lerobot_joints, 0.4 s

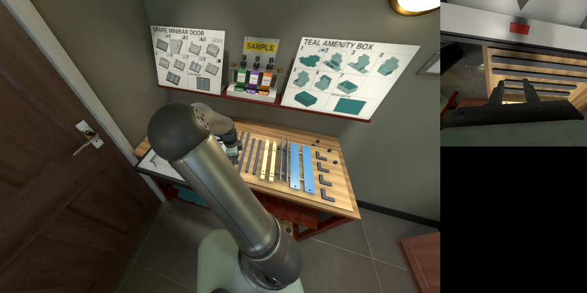R joints -60 38 -59 120 22 45 88, 450 32 91, -4 -30 -95, 99 -14 0, 40. Torso joints 470. Base. Camera 10 145 698, 65 -4 -75, -6 -100 0
{"j1.pos": -60.0, "j2.pos": 38.4, "j3.pos": -58.8, "j4.pos": 119.9, "j5.pos": 21.8, "j6.pos": 44.8, "j7.pos": 88.2, "grip.pos": 36, "t1.pos": 469.6, "forward.pos": 0.0, "left.pos": 0.0, "turn_left.pos": 0.0}

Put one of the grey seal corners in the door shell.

{"j1.pos": -34.1, "j2.pos": 23.1, "j3.pos": -48.7, "j4.pos": 129.5, "j5.pos": 26.4, "j6.pos": 36.9, "j7.pos": 45.8, "grip.pos": 27, "t1.pos": 468.9, "forward.pos": 0.1, "left.pos": 0.0, "turn_left.pos": 0.0}
